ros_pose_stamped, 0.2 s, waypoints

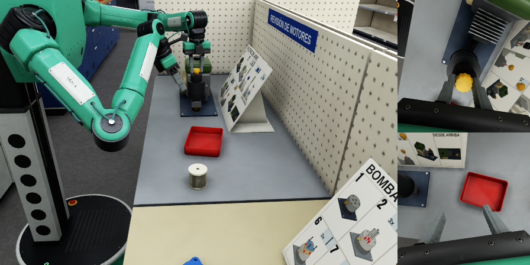R 533 -134 229, 43 12 -89, 24 -97 -1, 72. L 608 119 203, 0 1 -100, 98 21 0, 32. Base. Camera 526 -1236 614, 6 88 -47, 100 -7 1
right_pose: {position: {x: 0.5327, y: -0.1337, z: 0.2293}, orientation: {x: -0.966, y: -0.118, z: -0.229, w: 0.033}}
right_gripper: {position: 0.0720}
left_pose: {position: {x: 0.6082, y: 0.1194, z: 0.2028}, orientation: {x: -0.630, y: -0.777, z: -0.002, w: 0.002}}
left_gripper: {position: 0.0325}
base: {forward: 0.0000, left: 0.0000, turn_left: 0.000}

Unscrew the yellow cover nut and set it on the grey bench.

right_pose: {position: {x: 0.5327, y: -0.1339, z: 0.2292}, orientation: {x: -0.966, y: -0.118, z: -0.229, w: 0.033}}
left_pose: {position: {x: 0.6084, y: 0.1194, z: 0.2048}, orientation: {x: -0.794, y: -0.608, z: 0.001, w: 0.005}}
left_gripper: {position: 0.0436}
